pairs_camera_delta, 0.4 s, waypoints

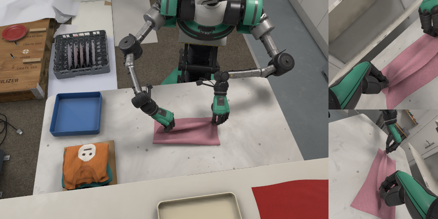R 4 74 1196, -3 60 80, 99 12 -5, 0, tips 14 47 120, 21 58 125, 4 57 124, -12 54 122, -28 55 110. L 243 59 1212, -2 73 68, 3 -68 73, 0, tips 13 -44 124, 22 -49 125, 1 -50 127, -13 -47 122, -28 -49 109. Base. Camera 1093, 2 -53 -85

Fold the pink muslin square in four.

R: position x=-6 y=-6 z=+1 grip=+11 thumb thumb_x=+1 thumb_y=-14 thumb_z=+4 index index_x=-1 index_y=+2 index_z=+1 middle middle_x=+0 middle_y=+3 middle_z=+1 ring ring_x=+0 ring_y=+8 ring_z=+0 little little_x=+0 little_y=+7 little_z=+0 | L: position x=+0 y=-8 z=+3 rotation rx=+0.0 ry=+0.6 rz=+0.8 grip=+1 thumb thumb_x=+2 thumb_y=+1 thumb_z=+0 index index_x=-1 index_y=-3 index_z=+0 middle middle_x=+2 middle_y=-2 middle_z=-1 ring ring_x=+0 ring_y=-5 ring_z=+0 little little_x=+0 little_y=-5 little_z=+0 | base forward=+0 left=+0 turn_left=+0.0
